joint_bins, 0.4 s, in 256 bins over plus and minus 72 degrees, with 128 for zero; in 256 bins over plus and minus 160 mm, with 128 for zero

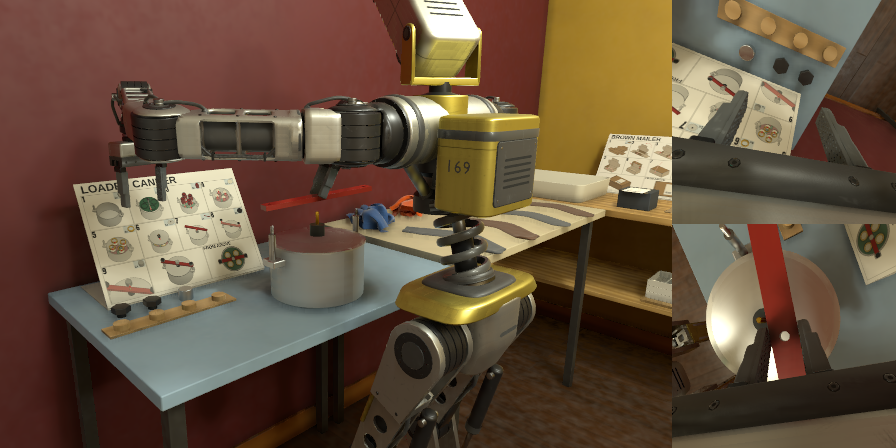R joints 89 33 -85 117 -90 68 5, 374 5 241, 7 44 -90, 98 -19 -1, 30. L joints 91 55 -79 75 87 -100 -152, 511 378 255, 0 0 -100, -15 99 0, 74. Torso joints 432. Base. Camera -543 821 469, 70 -67 -24, -69 -73 0

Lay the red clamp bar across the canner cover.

124 123 129 129 129 123 115 45 128 128 128 128 128 128 128 171 128 128 128 128
